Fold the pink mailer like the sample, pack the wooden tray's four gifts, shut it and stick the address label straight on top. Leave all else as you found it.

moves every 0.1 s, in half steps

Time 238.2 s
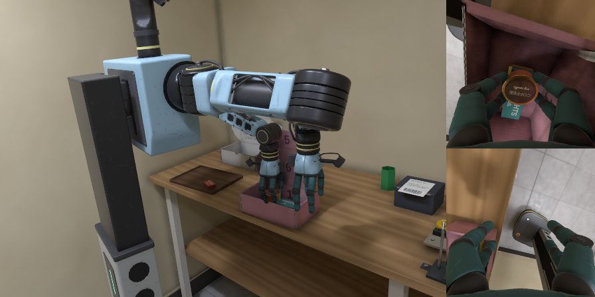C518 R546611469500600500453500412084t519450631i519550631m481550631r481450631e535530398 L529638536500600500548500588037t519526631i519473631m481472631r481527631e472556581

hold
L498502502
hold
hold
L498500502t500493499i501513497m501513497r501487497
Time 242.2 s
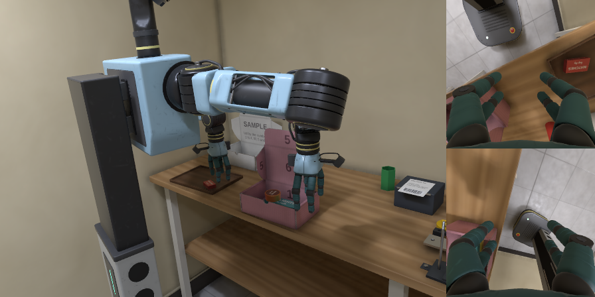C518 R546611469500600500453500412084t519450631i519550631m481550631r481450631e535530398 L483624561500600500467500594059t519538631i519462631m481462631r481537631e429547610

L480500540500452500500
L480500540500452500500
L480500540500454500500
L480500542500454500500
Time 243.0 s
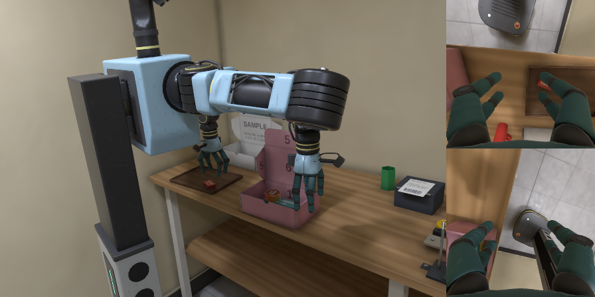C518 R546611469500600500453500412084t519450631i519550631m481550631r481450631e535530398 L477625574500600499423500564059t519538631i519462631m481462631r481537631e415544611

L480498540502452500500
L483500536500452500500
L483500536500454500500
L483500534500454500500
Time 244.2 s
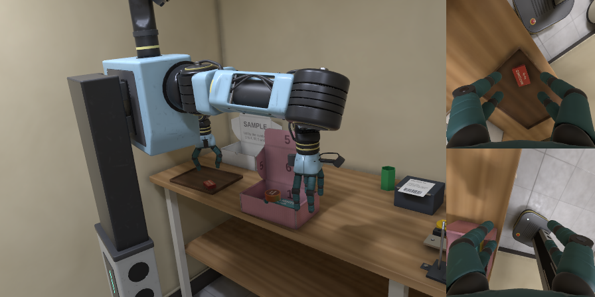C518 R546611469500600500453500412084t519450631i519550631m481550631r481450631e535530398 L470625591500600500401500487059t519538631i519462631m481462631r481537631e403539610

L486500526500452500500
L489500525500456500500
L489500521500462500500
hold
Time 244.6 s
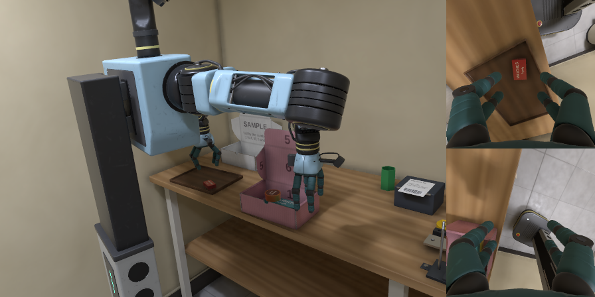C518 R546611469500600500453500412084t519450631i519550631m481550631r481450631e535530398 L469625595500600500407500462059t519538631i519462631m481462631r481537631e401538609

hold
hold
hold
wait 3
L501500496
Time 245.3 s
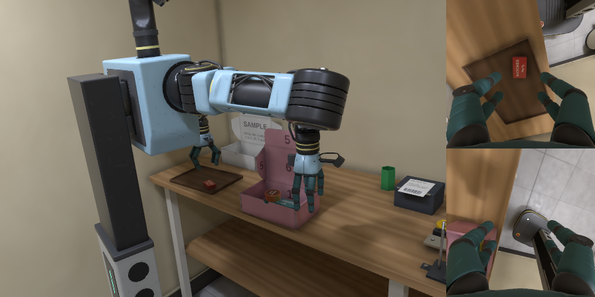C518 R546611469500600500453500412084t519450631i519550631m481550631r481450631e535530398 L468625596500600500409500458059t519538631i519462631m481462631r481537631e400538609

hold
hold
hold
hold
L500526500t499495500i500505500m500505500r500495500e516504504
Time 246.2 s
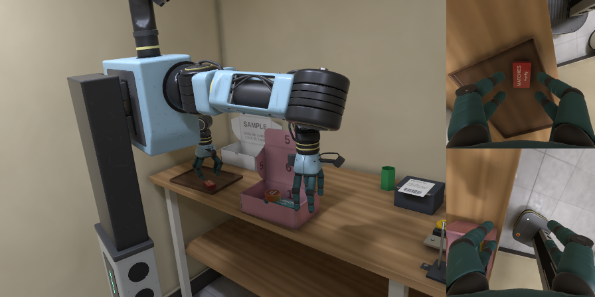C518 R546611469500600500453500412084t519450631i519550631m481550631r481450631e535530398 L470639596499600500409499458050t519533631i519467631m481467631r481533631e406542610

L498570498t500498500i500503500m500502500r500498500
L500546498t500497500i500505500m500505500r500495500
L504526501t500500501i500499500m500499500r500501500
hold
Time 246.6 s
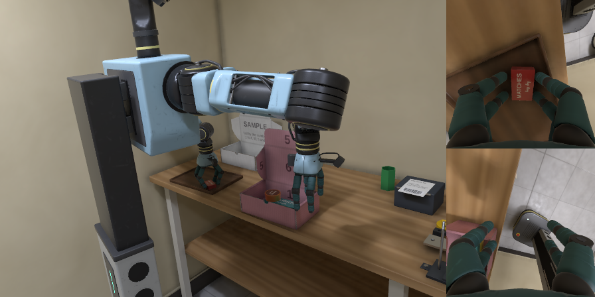C518 R546611469500600500453500412084t519450631i519550631m481550631r481450631e535530398 L470647596500600500409500458043t518530631i519471631m481471631r481529631e410547610

Lt500501500i500498500
hold
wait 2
Lt500495500i500505500m500504500r500495500
hold
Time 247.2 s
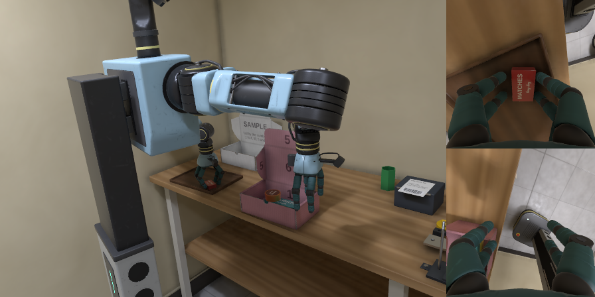C518 R546611469500600500453500412084t519450631i519550631m481550631r481450631e535530398 L470647596500600500409500458044t518530631i519470631m481470631r481530631e410547610

Lt500495500m500504500
Lt500495500i500505500m500504500r500495500
Lt500495500i500505500m500504500r500495500
Lt501500500i500500501m500504500r500495500
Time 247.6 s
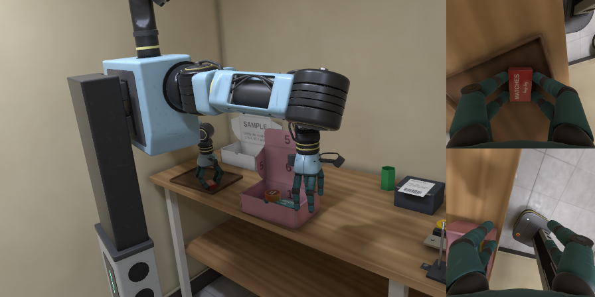C518 R546611469500600500453500412084t519450631i519550631m481550631r481450631e535530398 L470647596500600500409500458034t519524631i519474631m481474631r481524631e410547610

Lt500499500i500501500m500501500r500499500
Lt500496499i500507498m500505499r500495499
Lt500492498i500513497m500510498r500490497
Lt500490497i500515495m500513496r500486495
L498486500i500514496r500487496
L498460502500496500500
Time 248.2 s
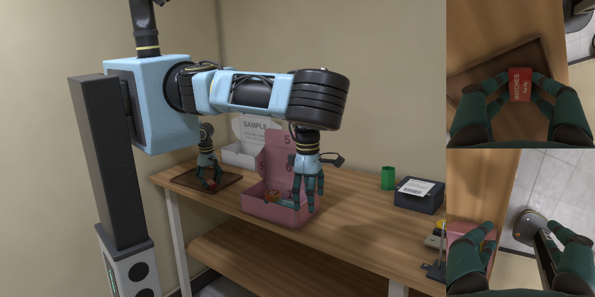C518 R546611469500600500453500412084t519450631i519550631m481550631r481450631e535530398 L470646596500600500409500458031t519523631i519476631m481476631r481523631e410547610

L498432500500502500500t500492498
L501412492500512500500
L502420484500526500500
L505446476500538500500
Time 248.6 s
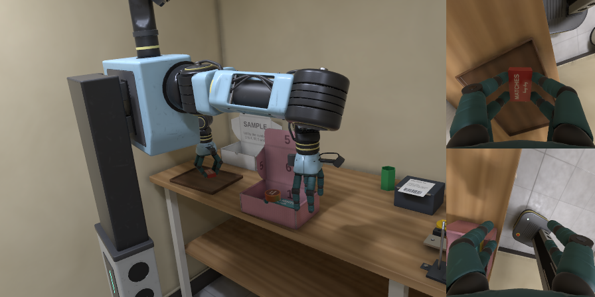C518 R546611469500600500453500412084t519450631i519550631m481550631r481450631e535530398 L471633595500600500406500465031t519523631i519476631m481476631r481523631e405542610

L506474473500546500500
L506488473500548500500
L506490473500548500500
L506488473500548500500
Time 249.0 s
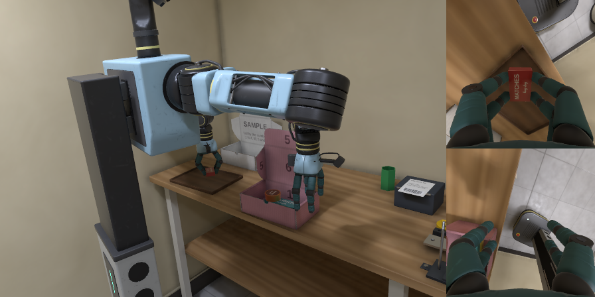C518 R546611469500600500453500412084t519450631i519550631m481550631r481450631e535530398 L472631591500600500400500491031t519523631i519476631m481476631r481523631e406541610

L506488471500548500500
L506488473500548500500
L506488471500548500500
L506490473500548500500e518496504
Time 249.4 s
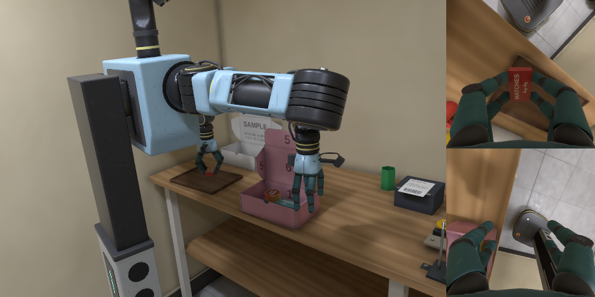C518 R546611469500600500453500412084t519450631i519550631m481550631r481450631e535530398 L473629586500600500402500519031t519523631i519476631m481476631r481523631e407542610

L508490471500548500500e522496505
L508492471500548500500e522500503
L508492469500546502500
L508494469500546502500
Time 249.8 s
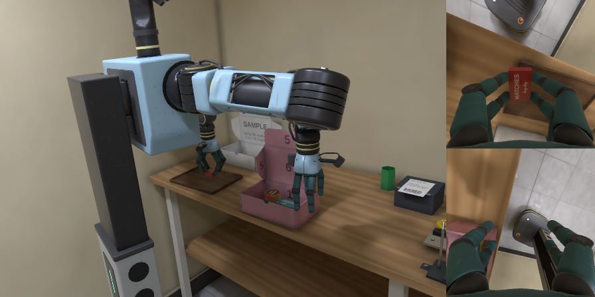C518 R546611469500600500453500412084t519450631i519550631m481550631r481450631e535530398 L475628581500600500411500545031t519523631i519476631m481476631r481523631e411542611

L510494469500546500500
L510494469500548500500
L511494467498548500500
L511496467498548500500
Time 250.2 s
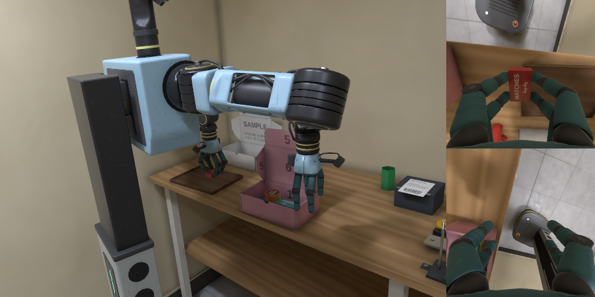C518 R546611469500600500453500412084t519450631i519550631m481550631r481450631e535530398 L477627576500600500426500567031t519523631i519476631m481476631r481523631e414543611

L511496465500548500500
L513498465500548500500
L510498471500538500500
L506500483500524500500
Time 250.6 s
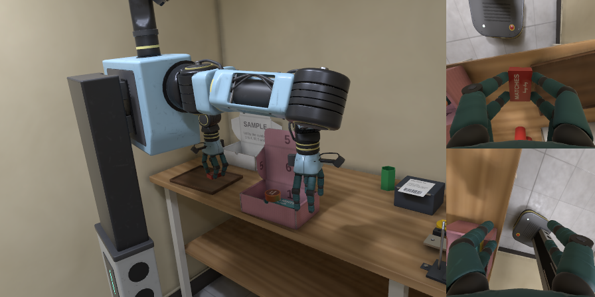C518 R546611469500600500453500412084t519450631i519550631m481550631r481450631e535530398 L479626571499600500445500584031t519523631i519476631m481476631r481523631e419545611

hold
hold
hold
L504498488500514498500
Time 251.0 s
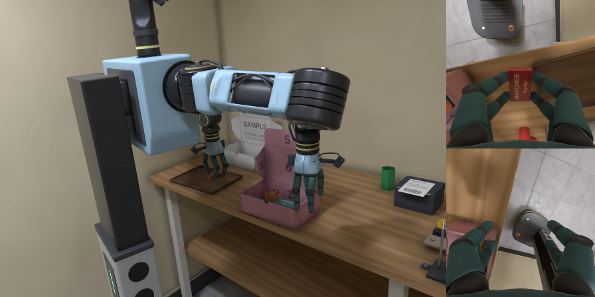C518 R546611469500600500453500412084t519450631i519550631m481550631r481450631e535530398 L479627571499600500448500585031t519523631i519476631m481476631r481523631e420545611

L509498477500530498500
L512498467500542500500
L513500465500548500500
L513500465500548500500e539504497
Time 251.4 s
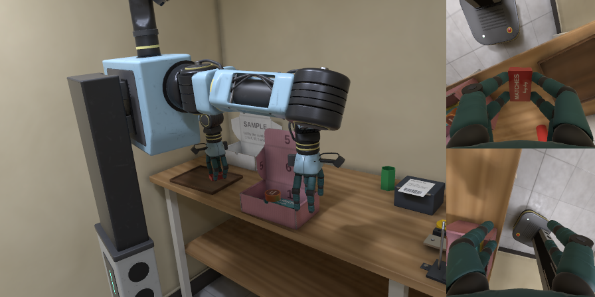C518 R546611469500600500453500412084t519450631i519550631m481550631r481450631e535530398 L481626566500600500469500595031t519523631i519476631m481476631r481523631e424546611

L513500465500548500500e538500499
L513498465500548500500
L513498465500548500500
L513498465498548500500
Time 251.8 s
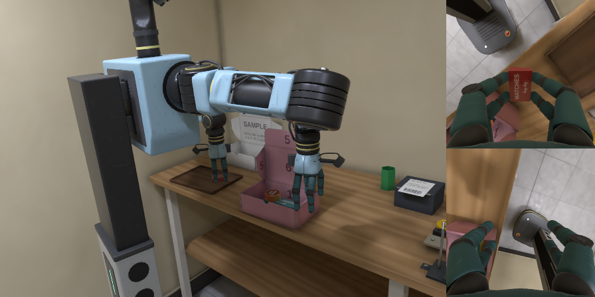C518 R546611469500600500453500412084t519450631i519550631m481550631r481450631e535530398 L484626560500600500496500600031t519523631i519476631m481476631r481523631e430547610

L513500465498546500500
L512500467500546500500
L511500467500548500500
L513498465500548498500
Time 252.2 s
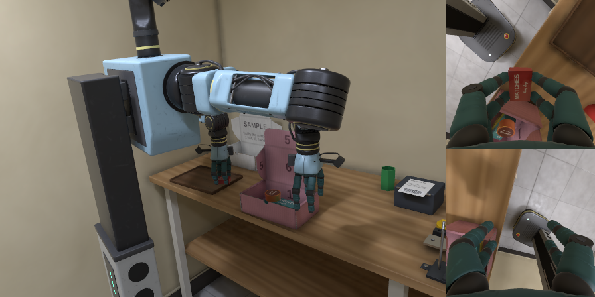C518 R546611469500600500453500412084t519450631i519550631m481550631r481450631e535530398 L486627555500600500523500597031t519523631i519476631m481476631r481523631e437548609

L517498462500548498500
L533498450500548500500
L551500436500548500500
L576500419498542500500
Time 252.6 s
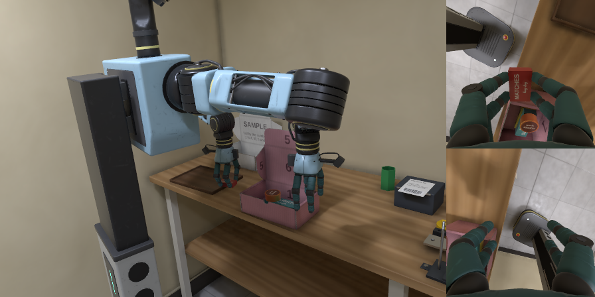C518 R546611469500600499453500412084t519450631i519550631m481550631r481450631e535530398 L492627546500600500549500587031t519523631i519476631m481476631r481523631e446549605

L593498408498536498500
L600498401500534498500
L600498401500532498500e607508410
L608498420500526498500
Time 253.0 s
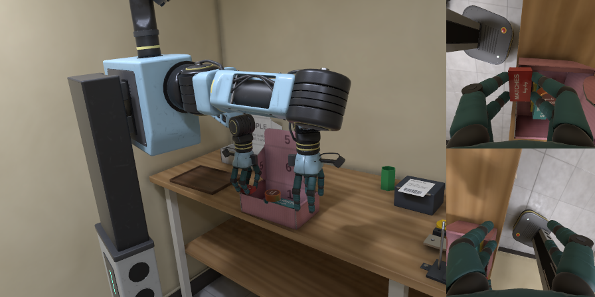C518 R546611469500600500453500412084t519450631i519550631m481550631r481450631e535530398 L509627530499600500565500576031t519523631i519476631m481476631r481523631e464552592

L620500446498516498500
L633504472
L637506486
L620504492
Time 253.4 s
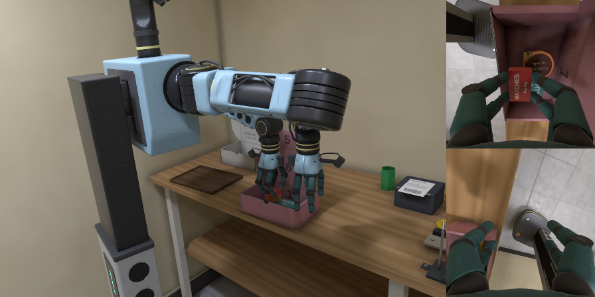C518 R546611469500600500453500412084t519450631i519550631m481550631r481450631e535530398 L530628525499600500569501572031t519523631i519476631m481476631r481523631e476552578

L596502495
L557502498
hold
hold
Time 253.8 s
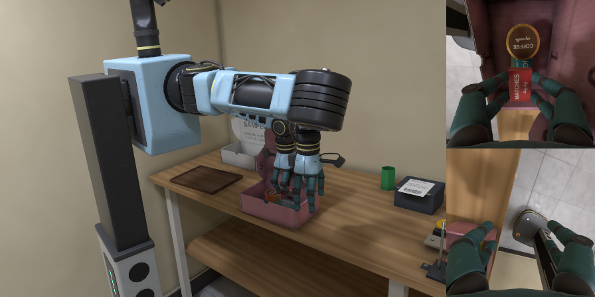C518 R546611469500600500453500412084t519450631i519550631m481550631r481450631e535530398 L540628524500600500569500572031t519523631i519476631m481476631r481523631e481552568

hold
hold
hold
hold
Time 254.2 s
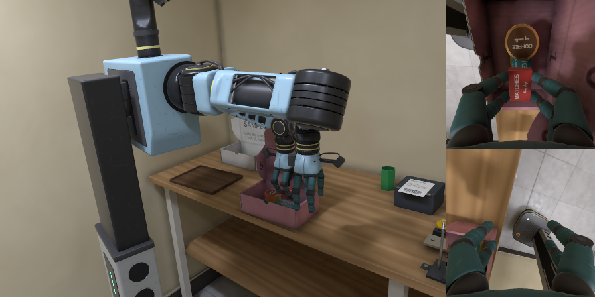C518 R546611469500600500453500412084t519450631i519550631m481550631r481450631e535530398 L541628524500600500569500573031t519523631i519476631m481476631r481523631e481553568

L498498502
hold
hold
L498516502
L496536501
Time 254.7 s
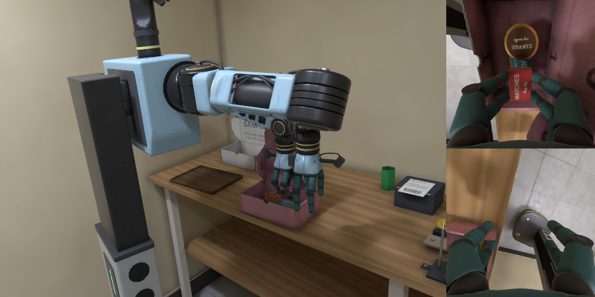C518 R546611469500600500453500412084t519450631i519550631m481550631r481450631e535530398 L541629524500600500569500573031t519523631i519476631m481476631r481523631e481553568

L496550501
L496550501
L498540502
L498528502
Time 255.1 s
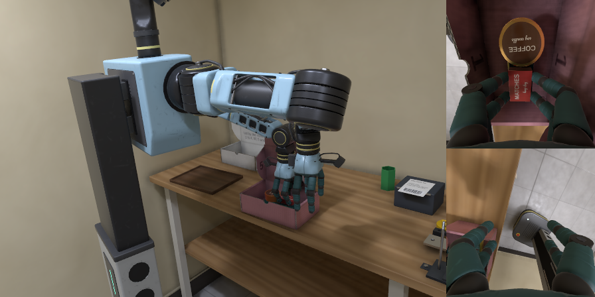C518 R546611469500600500453500412084t519450631i519550631m481550631r481450631e535530398 L541637524500600500569500573031t519523631i519476631m481476631r481523631e480556565

hold
L496506499i501514496m501512497r501488497
hold
hold
L498498502
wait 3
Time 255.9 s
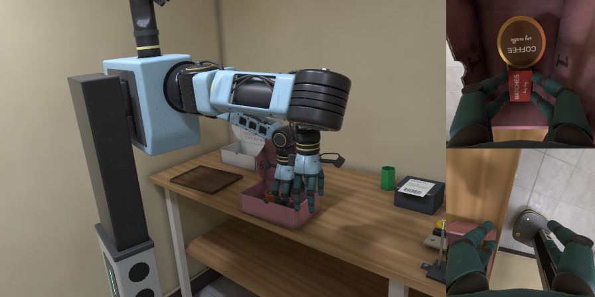C518 R546611469500600500453500412084t519450631i519550631m481550631r481450631e535530398 L541638524500600500569500573032t519523631i519475631m481475631r481524631e480557564

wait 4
Lt500495499i501510497m501509498r501491498
Lt500498499i500503499m500502499r500498499
Lt500501500i500499500m500499500r500501500
Lt500503500i500497500m500497500r500503500
Lt500506500i500495500m500495500r500506500
Lt500509500i500492500m500492500r500509500
Lt500506500i500495500m500495500r500506500
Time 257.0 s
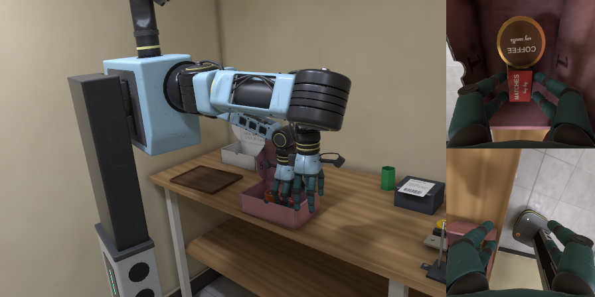C518 R546611469500600500453500412084t519450631i519550631m481550631r481450631e535530398 L541638525500600500569500573042t519529631i519471631m481471631r481529631e480557564

hold
L498490500
L502462500
L502436500
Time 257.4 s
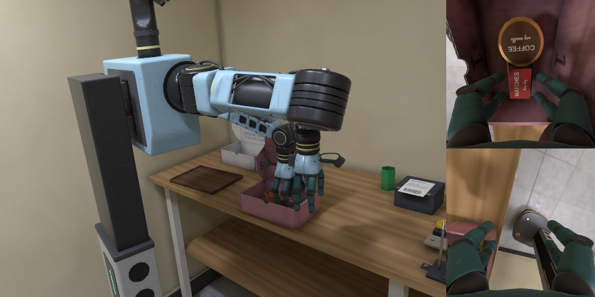C518 R546611469500600500453500412084t519450631i519550631m481550631r481450631e535530398 L541635524500600500569500573048t519532631i519468631m481468631r481532631e480557565

L488428500
L466438501
L423462506
L386482509
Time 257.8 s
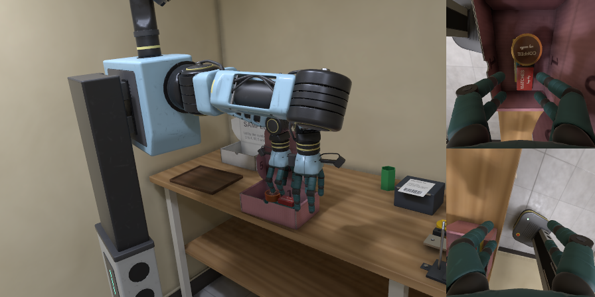C518 R546611469500600500453500412084t519450631i519550631m481550631r481450631e535530398 L537626524501600500569499573048t519532631i519468631m481468631r481532631e479553572

L361492509e448498586
L353492514
L360482532
L370470553
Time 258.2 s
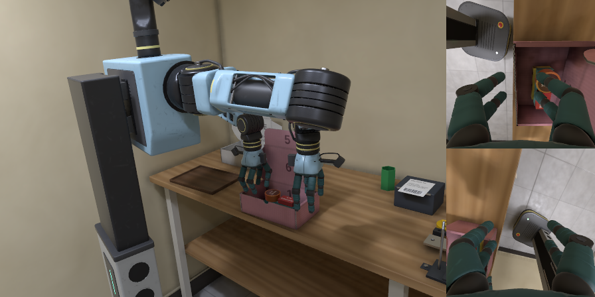C518 R546611469500600500453500412084t519450631i519550631m481550631r481450631e535530398 L512624528502600500569499573048t519532631i519468631m481468631r481532631e469552587

L375462572499498504500
L384460581499492504500
L404464582499478504500
L431470577502464502500
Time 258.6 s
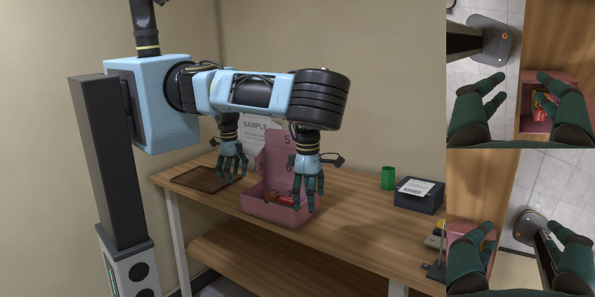C518 R546611469500600500453500412084t519450631i519550631m481550631r481450631e535530398 L495617541501600499564500577048t519532631i519468631m481468631r481532631e454548602

L463478568502454502500
L484486556502452502500
L497492550500450502500
L499492548500450502500
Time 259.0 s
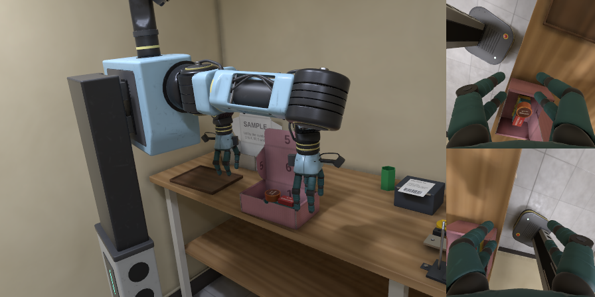C518 R546611469500600500453500412084t519450631i519550631m481550631r481450631e535530398 L492615550500600500540500592048t519532631i519468631m481468631r481532631e443545607

L499492550500450502500
L497490550500452500500e466486514
L495490550500452500500e468484512
L496490548500452500500
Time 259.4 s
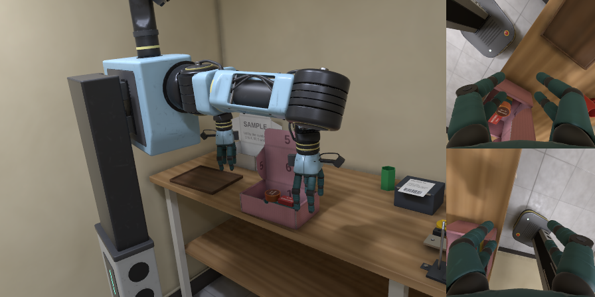C518 R546611469500600500453500412084t519450631i519550631m481550631r481450631e535530398 L492614559500600500513500599048t519532631i519468631m481468631r481532631e437544610

L498490548502450500500
L498490548502450500500
L497490550500450500500
L497490550500452500500
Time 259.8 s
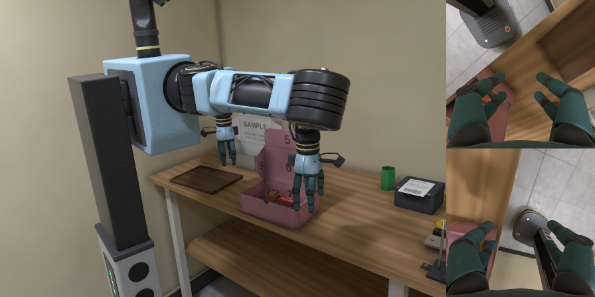C518 R546611469500600500453500412084t519450631i519550631m481550631r481450631e535530398 L492612567500600500484500599048t519532631i519468631m481468631r481532631e432542611

L496490548500454500500
L496492542500458500500
L496494528500472500500
hold
